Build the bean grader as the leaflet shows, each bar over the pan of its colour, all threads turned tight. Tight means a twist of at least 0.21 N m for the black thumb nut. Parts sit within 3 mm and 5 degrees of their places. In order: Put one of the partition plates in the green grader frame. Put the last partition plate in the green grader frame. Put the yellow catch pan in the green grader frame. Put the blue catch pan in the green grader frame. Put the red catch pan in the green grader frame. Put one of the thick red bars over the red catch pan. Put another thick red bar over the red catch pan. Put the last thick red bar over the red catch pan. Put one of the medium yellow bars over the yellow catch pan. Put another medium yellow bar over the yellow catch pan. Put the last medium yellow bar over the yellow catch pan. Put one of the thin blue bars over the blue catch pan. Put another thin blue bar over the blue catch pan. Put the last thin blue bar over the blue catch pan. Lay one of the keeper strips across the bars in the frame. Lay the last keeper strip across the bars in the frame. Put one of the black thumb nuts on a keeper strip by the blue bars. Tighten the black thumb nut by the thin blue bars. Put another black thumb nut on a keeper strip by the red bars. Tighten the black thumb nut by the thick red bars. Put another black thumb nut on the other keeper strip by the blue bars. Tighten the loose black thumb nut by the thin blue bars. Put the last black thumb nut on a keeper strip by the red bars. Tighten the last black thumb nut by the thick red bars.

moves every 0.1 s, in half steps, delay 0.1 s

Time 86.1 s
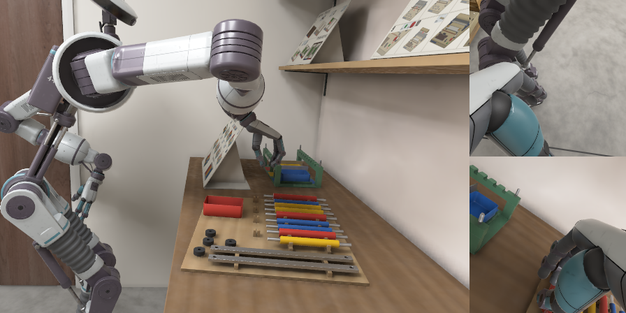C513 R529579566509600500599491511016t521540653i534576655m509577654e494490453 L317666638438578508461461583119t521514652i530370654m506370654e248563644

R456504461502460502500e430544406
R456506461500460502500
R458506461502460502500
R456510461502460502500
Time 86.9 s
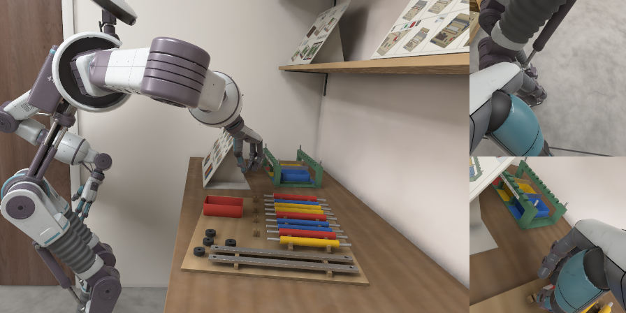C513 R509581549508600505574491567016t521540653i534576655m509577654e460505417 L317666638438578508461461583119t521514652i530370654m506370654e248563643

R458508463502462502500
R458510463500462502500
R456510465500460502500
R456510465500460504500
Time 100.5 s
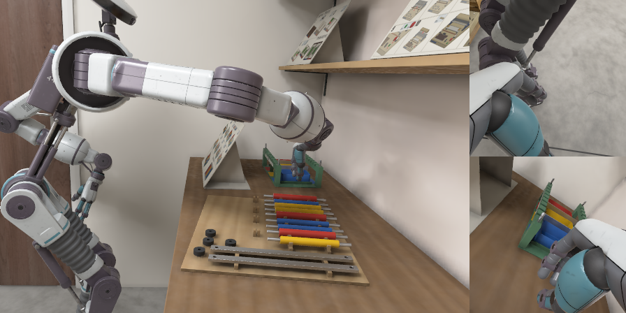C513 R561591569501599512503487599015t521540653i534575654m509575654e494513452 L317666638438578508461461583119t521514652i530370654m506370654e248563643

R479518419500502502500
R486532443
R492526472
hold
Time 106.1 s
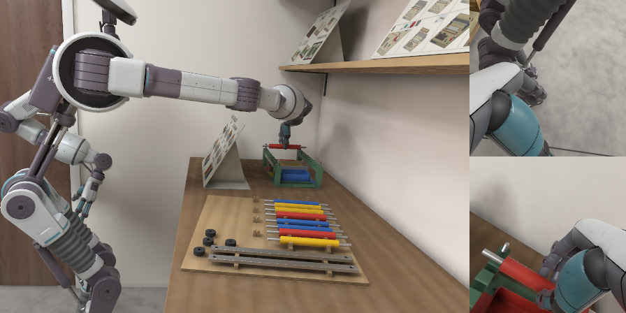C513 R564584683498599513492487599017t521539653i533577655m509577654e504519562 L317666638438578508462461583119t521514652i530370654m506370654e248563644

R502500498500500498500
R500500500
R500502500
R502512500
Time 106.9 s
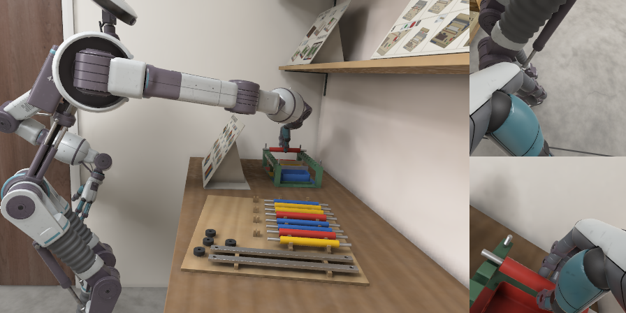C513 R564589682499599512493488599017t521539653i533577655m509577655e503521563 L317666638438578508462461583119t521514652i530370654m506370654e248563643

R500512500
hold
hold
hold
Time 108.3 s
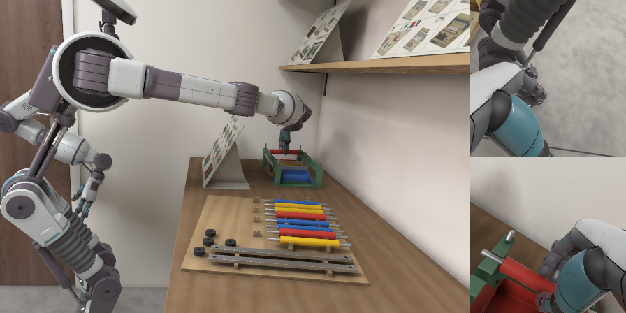C513 R564591683499599512493488599027t521534653i533581655m509581655e503523564 L317666638438578508462461583119t521514652i530370654m506370654e248563643

Rt501500500i500501500
hold
Rm500499500
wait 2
R500472494t500501500i500499500m500499500
R499446482e520464463
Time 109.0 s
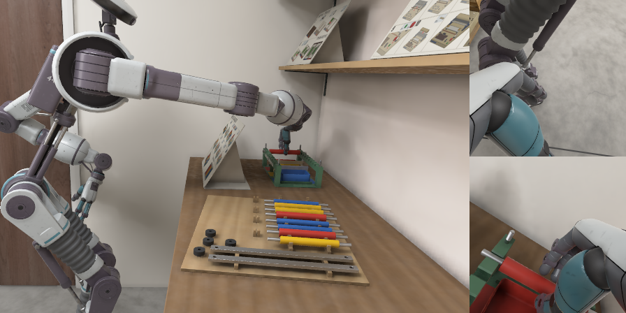C513 R564591683499599512493488599029t521533653i533583655m509583655e503523564 L317666638438578508462461583119t521514652i530370654m506370654e248563643

R499444446e535456418
R494468410e541466379
R495490388500502502500e538480359
R495500384e526486362
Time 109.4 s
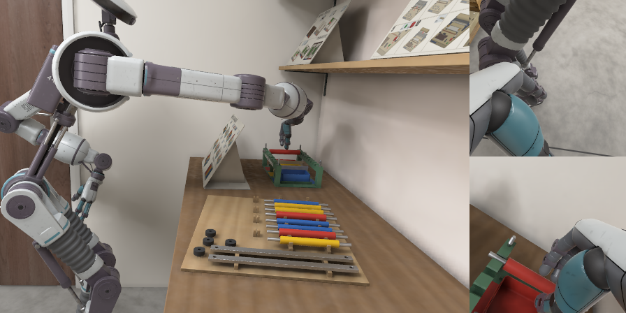C513 R564582673500599512493488599028t521534653i533582655m509582655e509515548 L317666638438578508462461583119t521514652i530370654m506370654e248563644

R495508382500502502500e518492369
R493506384500502502500e508492371
R491510382500502502500e503496378
R493508382500502502500e497496384
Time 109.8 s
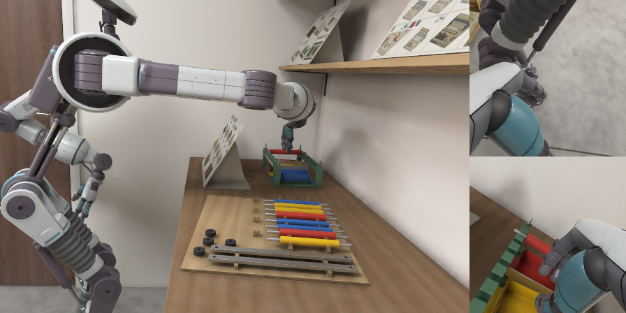C513 R562582649500599512495488599028t521534653i533582655m509582655e513512520 L317666638438578508461461583119t521514652i530370654m506370654e248563643

R495508382e491498388
R495510382500502502500e485500391
R493510384e479500391
R493508384498502502500e476502397
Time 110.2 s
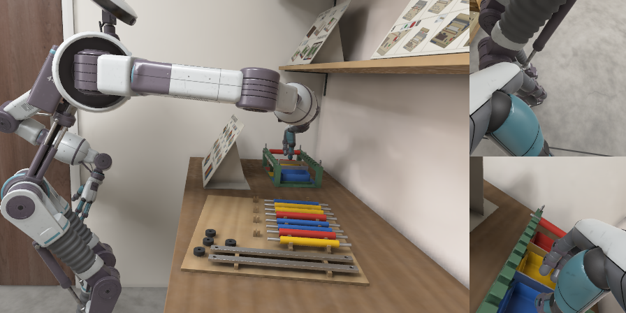C513 R561584625501599513497487599028t521534653i533582655m509582655e511511496 L317666638438578508461461583119t521514652i530370654m506370654e248563643

R493510382498502502500e472504400
R495508382e468502404
R495510382500502502500e464502406
R493508384500502502500e460502410
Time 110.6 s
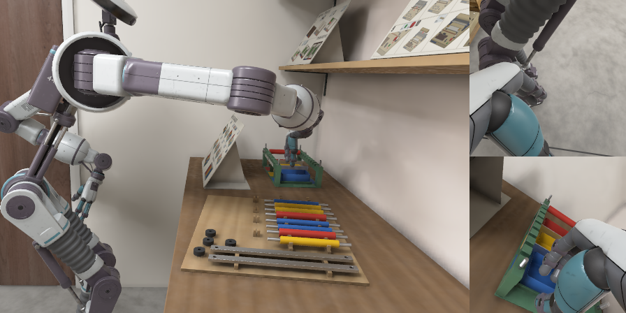C513 R559585600501599513498487599028t521534653i533582655m509582655e505512474 L317666638438578508461461583119t521514652i530370654m506370654e248563644

R493508384498502502500e457504412
R493506384498502502500e453502415
R493508384e451502419
R495508384500502502500e447500421
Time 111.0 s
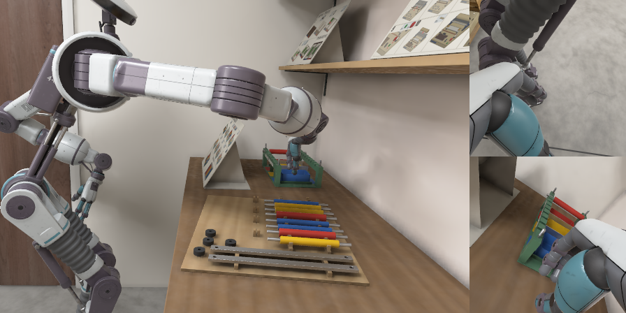C513 R557587576501599513500487599028t521534653i533582655m509582655e496512455 L317666638438578508461461583119t521514652i530370654m506370654e248563643

R493508386500502502500e445502425
R495508386e446500431
R495508386498502500500e446500437
R493508384498504500500e444498439
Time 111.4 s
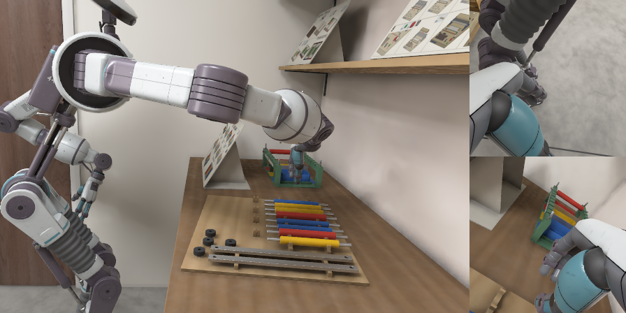C513 R556588552501599513502487599028t521534653i533582655m509582655e485512439 L317666638438578508461461583119t521514652i530370654m506370654e248563643

R493508384e444496443
R493508384500502502500e447496449
R495506386500502502500
R493510390
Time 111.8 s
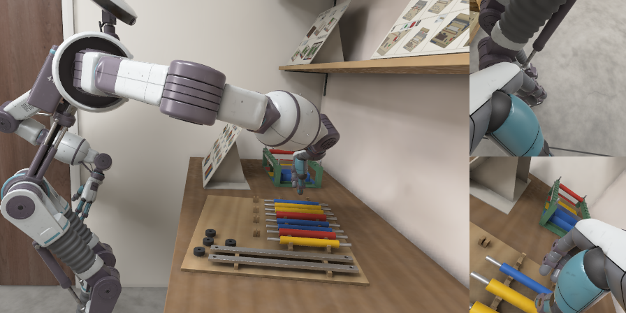C513 R555590528502599513504487599028t521534653i533582655m509582655e473512427 L317666638438578508461461583119t521514652i530370654m506370654e248563643

R494524410498502500500
R496534436
R498528468
R501512490
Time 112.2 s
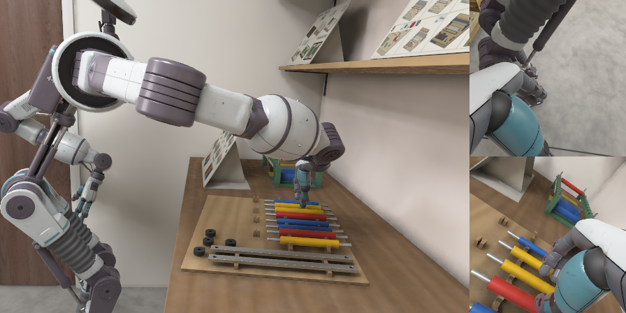C513 R553594509502599513505487599028t521534653i533582655m509582655e465512420 L317666638438578508461461583119t521514652i530370654m506370654e248563643

hold
hold
R498512500
R498526500
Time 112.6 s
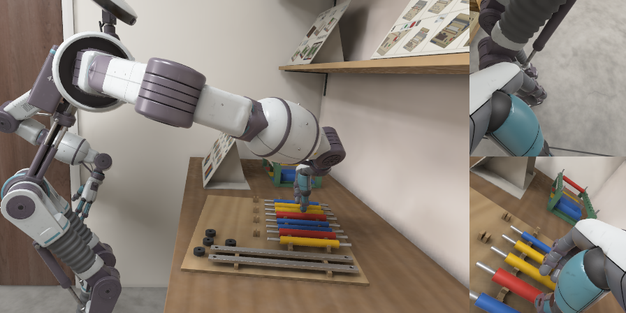C513 R553595507502599512505488599028t521534653i533582655m509582655e465512420 L317666638438578508462461583119t521514652i530370654m506370654e248563644

R500534502
R500530502
R500528500
R500524500
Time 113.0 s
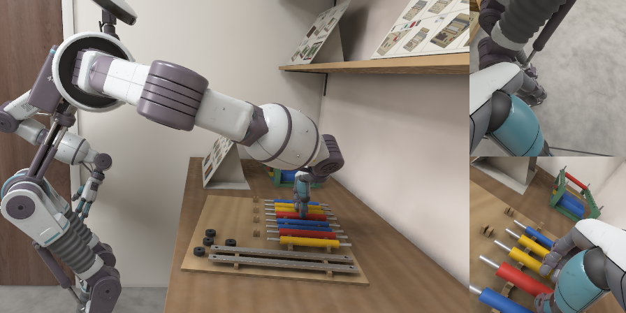C513 R553601508502599512505488599028t521534653i533582655m509582655e466513421 L317666638438578508462460583119t521514652i530370654m506370654e248563643

hold
hold
R498502500
hold
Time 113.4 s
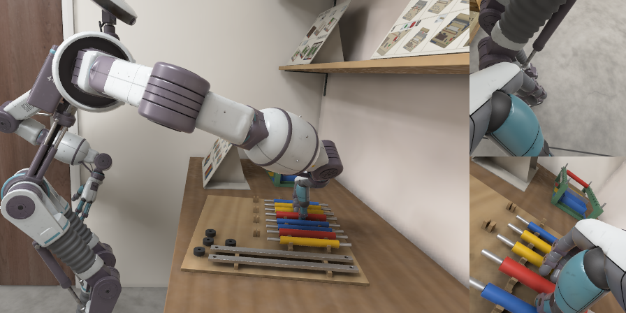C513 R553604508502599512505488599027t522534653i533582655m509581654e466514421 L317666638438578508462461583119t521514652i530370654m506370654e248563644

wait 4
Rm500501500
hold
R500502500m499502500
hold
Rt500503500i500495500m500497501
Rt500505500i500494500
Ri500494499m501496500
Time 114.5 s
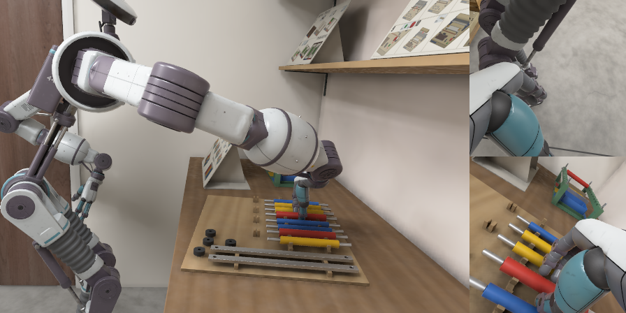C513 R553604507502599512505488599026t521535653i533581655m508581654e466514421 L317666638438578508462461583119t521514652i530370654m506370654e248563644

Rt499500500i500498500m500494500
Rt500503499i500497499m500498499
Rt501511497i499494498m499495498
Rt502520494i499490497m499493496
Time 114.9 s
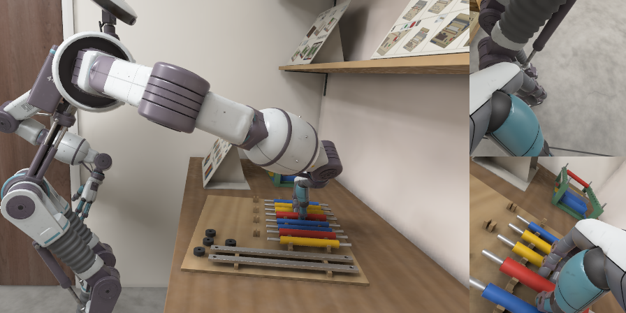C513 R553604508502599512505488599021t521536654i534577655m509577655e466514421 L317666638438578508462461583119t521514652i530370654m506370654e248563643

Rt502522493i499490497m499492496
R500488502
R500464504t502520494
R501438514502500500500m500491497
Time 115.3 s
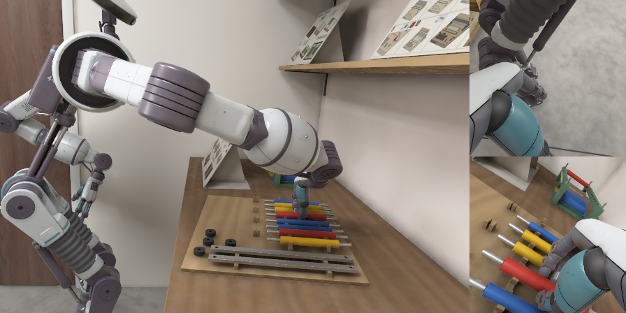C513 R553604508502599512505488599018t521539653i534577655m509577654e466514421 L317666638438578508462460583119t521514652i530370654m506370654e248563644

R502418528504500500500e500482498
R505418554506498500500e510486507
R507434582508498502500e527492520
R506458600508498502500e540498532
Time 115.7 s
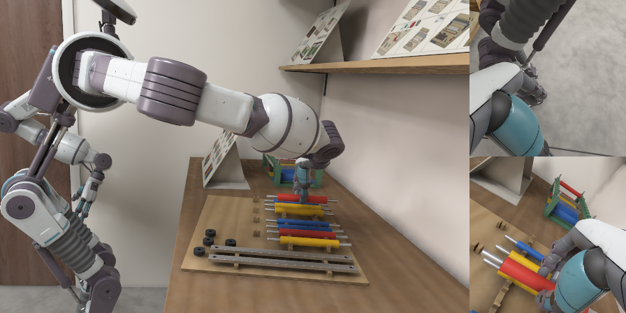C513 R554589514502599515505485599018t521539653i534577655m509577655e466511421 L317666638438578508462460583119t521514652i530370654m506370654e248563644

R509470610508498500500e546500539
R507478612508496500500e549502543
R507482614508496500500
R507482612508498500500
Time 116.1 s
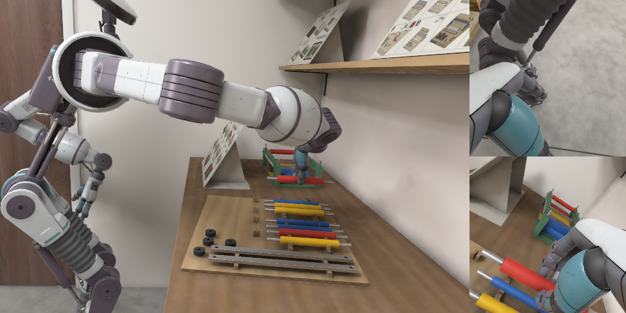C513 R555582536501598520503480598018t521539653i534577655m509577655e475511429 L317666638438578508462460583119t521514652i530370654m506370654e248563644

R509480614510498499500
R507486612510498499500e547504555
R509486614510498499500e548502559
R509486614508498498500e548504565
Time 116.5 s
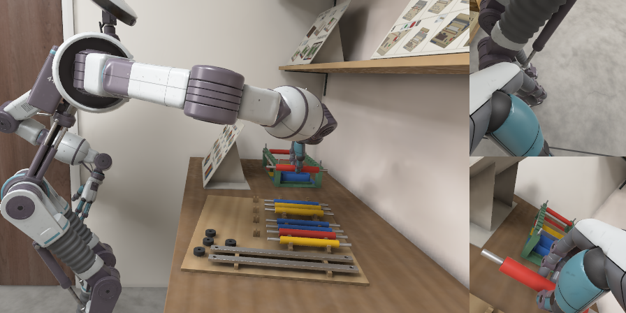C513 R557578560500597526501474597018t521539653i534577655m509577655e486513440 L317666638438578508462460583119t521514652i530370654m506370654e248563644

R507490612508498498500e546508567
R507490612508498500500e544508569
R507494612508498500500e543512574
R509494614510498499500e541514578
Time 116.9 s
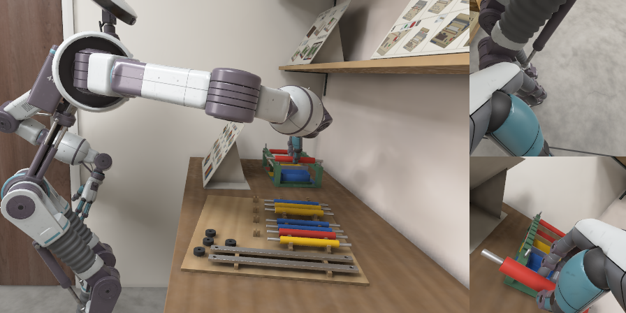C513 R558576584500595531499469595018t521539653i534577655m509577655e496514455 L317666638438578508462460583119t521514652i530370654m506370654e248563644

R509494614510498499500e539514582
R507500614508498500500e535516584
R507498614508498498500e531518584
R509500614508498498500e530518590
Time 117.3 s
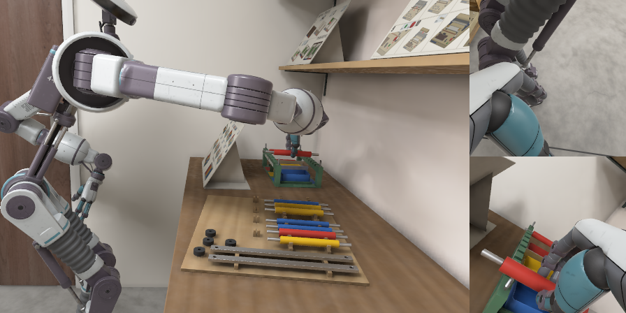C513 R560575608498593536498464593018t521539653i534576655m509577655e504517472 L317666638438578508462460583119t521514652i530370654m506370654e248563644

R509506612508498500500e526524593
R509506614510498499500e520528595
R507512614510498499500e516530599
R509510614508498498500
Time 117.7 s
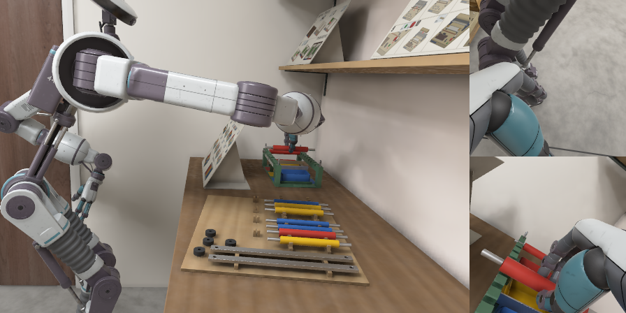C513 R562576632497591542496458591018t521539653i534576655m509577655e510521492 L317666638438578508462460583119t521514652i530370654m506370654e248563644

R509512612508500498500
R509510614508500500500
R509512612508498500500t503519494i498489497m499491496e495530615
R506520600508498500500e490528605
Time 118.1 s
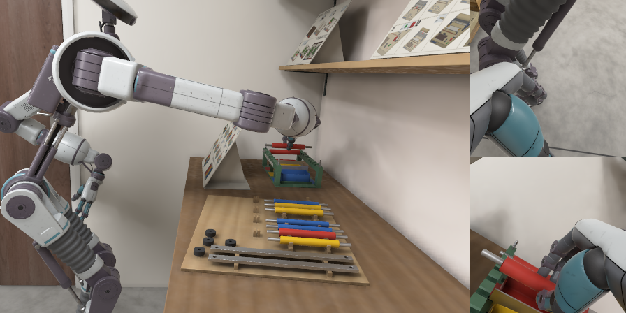C513 R564578656496588546495453588018t521539653i534576655m509577655e511528515 L317666638438578508462460583119t521514652i530370654m506370654e248563644

R507534576506500498500e485534585
R505536544504500498500e485532555
R503518518e491516523
Re498502500
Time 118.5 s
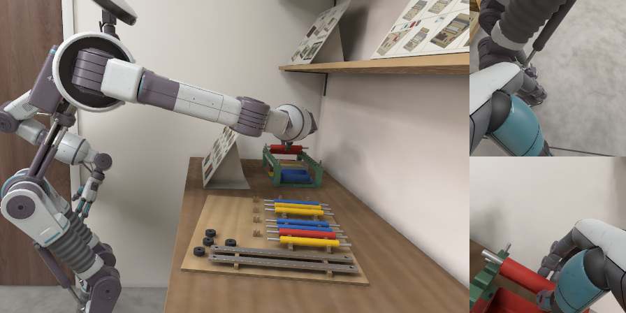C513 R565584673495586550493450586018t522538653i534576655m509577654e508535534 L317666638438578508462461583119t521514652i530370654m506370654e248563644

hold
R500500498
R498508500
R498520498500502502500e494524498
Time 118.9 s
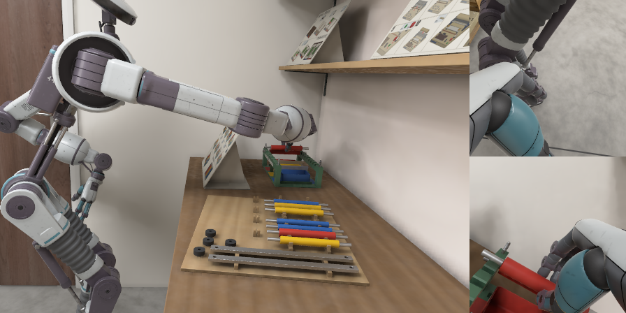C513 R565584673496586550493450586018t522538653i534576655m509577654e508535534 L317666638438578508462461583119t521514652i530370654m506370654e248563644

R498526498e492532500
R500524498
R500518500
R500514500
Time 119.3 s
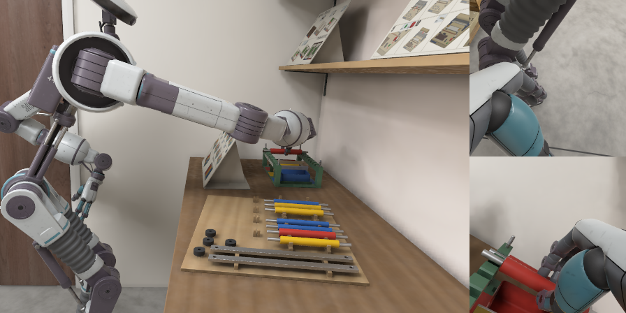C513 R565589673496586550494449586018t522538653i534576655m509577654e507540534 L317666638438578508462461583119t521514652i530370654m506370654e248563644

R500510500
hold
hold
Rt502510497i499495498m500496498
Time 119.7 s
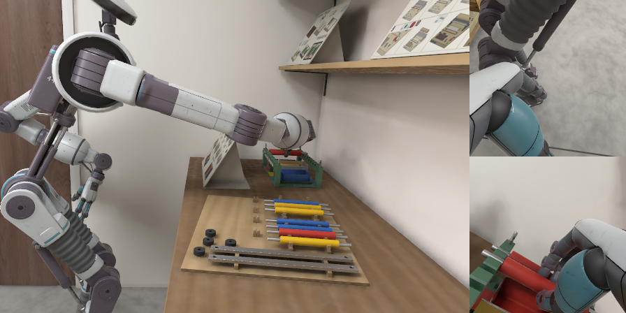C513 R565591673496586551494449586018t522538653i534576655m509577654e507541535 L317666638438578508462461583119t521514652i530370654m506370654e248563644

Rt500499500i500499500m500499500
Ri500501500m500501500
hold
Rt500500499i500502500m500501500
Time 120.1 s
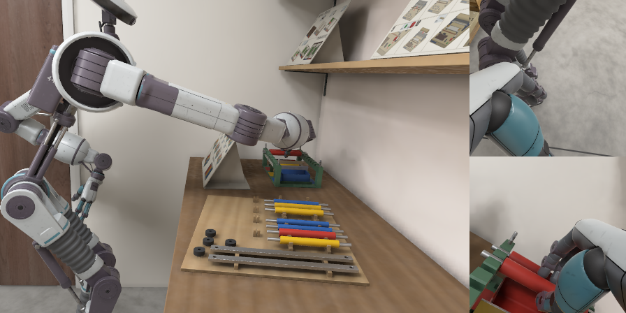C513 R565591673496586551494449586020t521536653i534577655m509578655e507541535 L317666638438578508462461583119t521514652i530370654m506370654e248563644

Rt500499500i500502500m500501500
Rt500496500i500505500m500505500
Ri500506500
Rt500498500i500506500m500503500
Ri500506501
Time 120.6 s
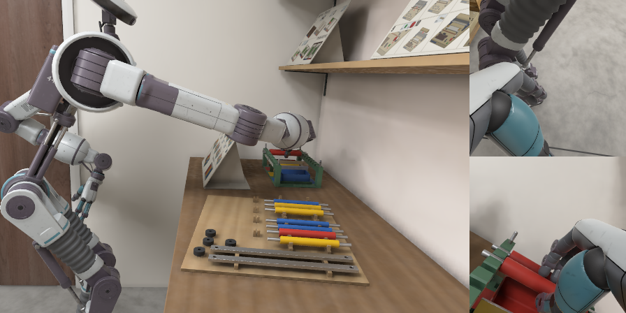C513 R565591673496586550494449586027t521533653i534580654m509582654e507541535 L317666638438578508462460583119t521514652i530370654m506370654e248563644

hold
hold
R500474494i500503501m500499500
R501452478t500502500i500501500
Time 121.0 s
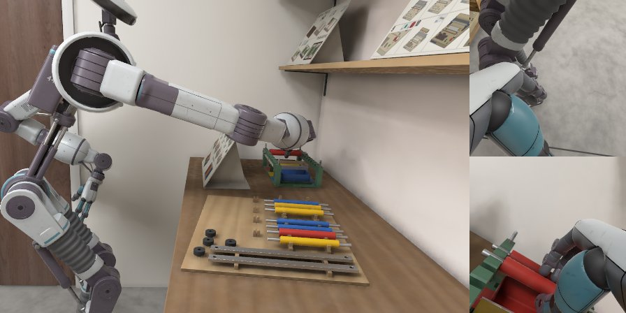C513 R565591672496586550494449586028t521533653i533581654m509583655e507541534 L317666638438578508462460583119t521514652i530370654m506370654e248563644

R499448444498502500500t501506499i500496499m500497499e518462427
R495468412494502500500m500497499e516464401
R493484392494502500500t500499500i500499500m500501500e509474387
R491500386494500500500m500502501e501482388
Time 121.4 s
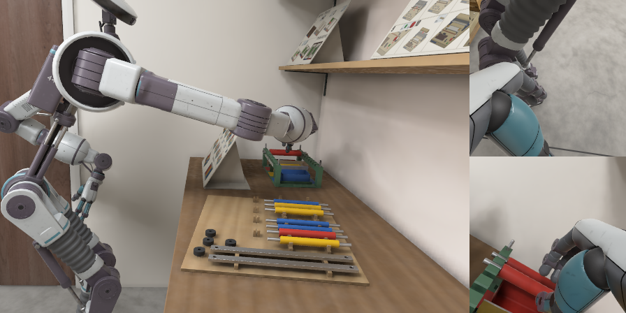C513 R565582662497587549495451587022t522538652i533580654m509580654e510534521 L317666638438578508462461583119t521514652i530370654m506370654e248563644

R493506386494500500500t499496501e495484390
R493506386494502500500e492486394
R491506386492502502500e486486399
R491506384492500502500i500501500e482484403
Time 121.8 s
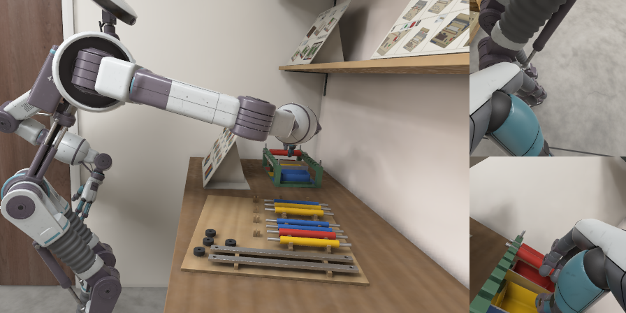C513 R563583639499589545496455589027t521534653i533581654m509582655e509531497 L317666638438578508462461583119t521514652i530370654m506370654e248563643

R491506386492500500500e478484405
R493508386494502500500e474484407
R493504386494502500500
R493506386492500502500
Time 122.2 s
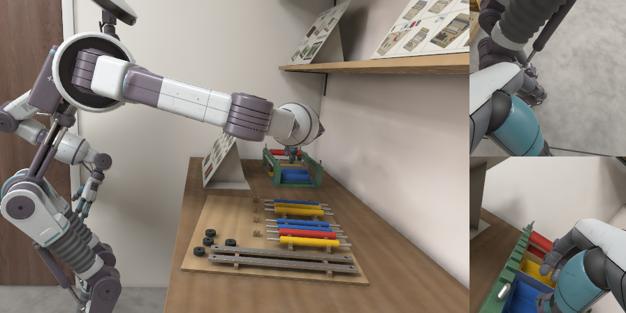C513 R561584615500591541498459591028t521534653i533582654m509582655e505527477 L317666638438578508461461583119t521514652i530370654m506370654e248563643

R491508386492500502500e465486418
R491506386492502500500e463482420
R493504386492502500500e459482422
R491506386492502502500e460482428
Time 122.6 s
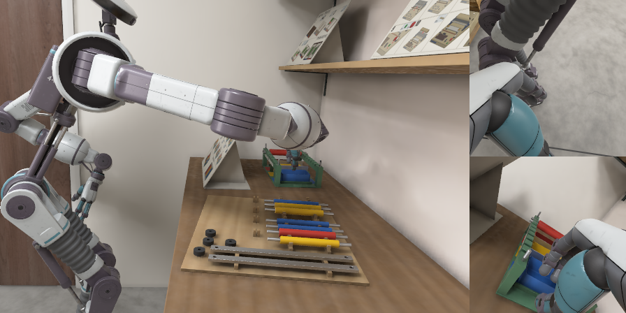C513 R559585588501594535499465594028t521534653i533582654m509582655e495524455 L317666638438578508461461583119t521514652i530370654m506370654e248562643

R493508386492502502500e458488432
R493506386492500500500e454486433
R493506386494500500500e454484437
R493506386494502500500e452482439
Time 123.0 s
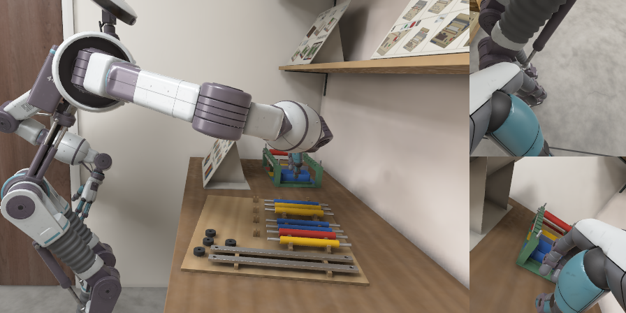C513 R558586567501595531500469595028t521534653i533582654m509582655e488521444 L317666638438578508461461583119t521514652i530370654m506370654e248563643

R493506388492502502500
R493504388492502502500
R493506386492502500500
R493508386492502500500
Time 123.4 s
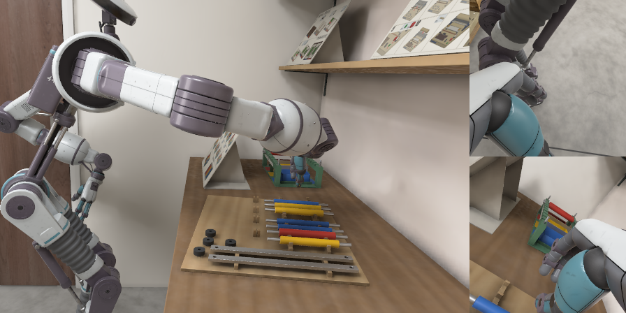C513 R556587543501596527502473596028t521534653i533582654m509582655e477518432 L317666638438578508461461583119t521514652i530370654m506370654e248563643

R493506388492502500500
R493506388492502502500
R493506386492502500500
R493506386492502500500
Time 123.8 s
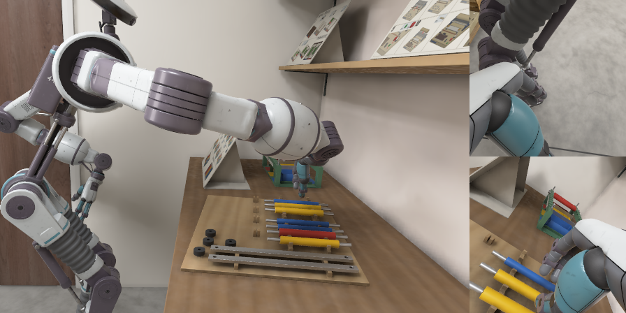C513 R554589519502598522503478598028t521534653i533582654m509582655e467515422 L317666638438578508462461583119t521514652i530370654m506370654e248563644

R491506388492502502500
R493506388492502502500
R493506388492502500500
R493510392494502500500
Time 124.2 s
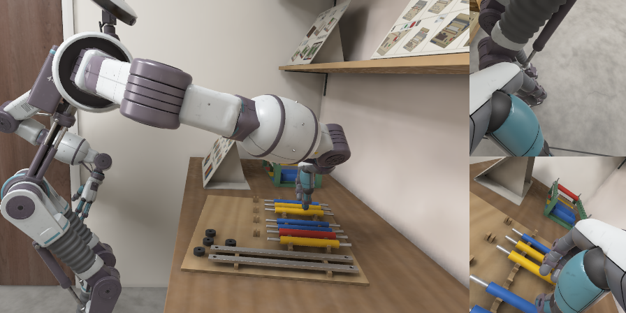C513 R553590495502599517505483598028t521534653i533582654m509582655e458512415 L317666638438578508461461583119t521514652i530370654m506370654e248563644

R495522412494502500500
R496536438
R498528470496500500500
hold
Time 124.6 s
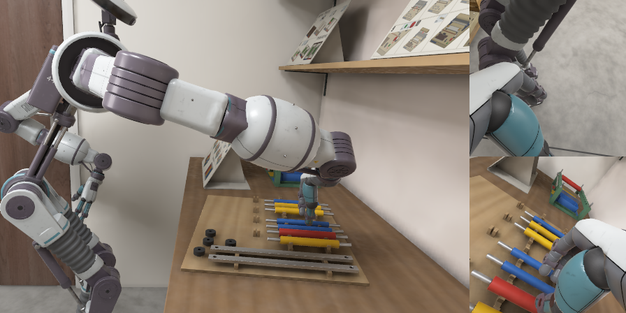C513 R551594476502599513506487599028t521534653i533582654m509582655e452510412 L317666638438578508461461583119t521514652i530370654m506370654e248563643

hold
R500498500
R500502500
R502520500
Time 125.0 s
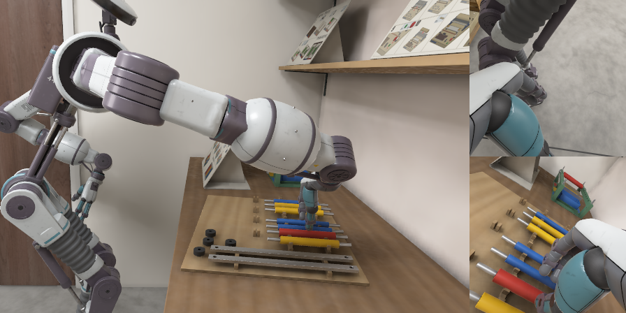C513 R551595475502599512506488599028t521534653i533582654m509582655e452510412 L317666638438578508462461583119t521514652i530370654m506370654e248563644

R502536502500498502500
R502542502
R500538502
R498524500
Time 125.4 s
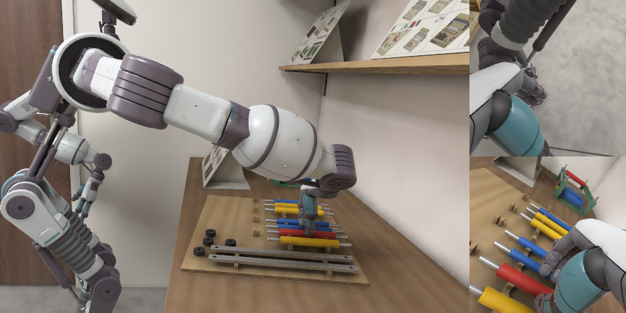C513 R552601475501599513505487599028t521534653i533582654m509582655e455512414 L317666638438578508462461583119t521514652i530370654m506370654e248563644

hold
hold
hold
Rt501500500i500499500m500497499
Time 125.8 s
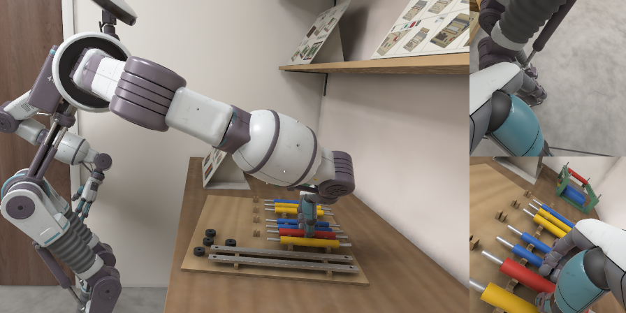C513 R551604476501599512505488599026t521536653i533582654m509582655e455513414 L317666638438578508462461583119t521514652i530370654m506370654e248563644

Rt500503500i500496500m500494499
Rm500494500
Rt500498500i500496500
Ri500496500m500501500
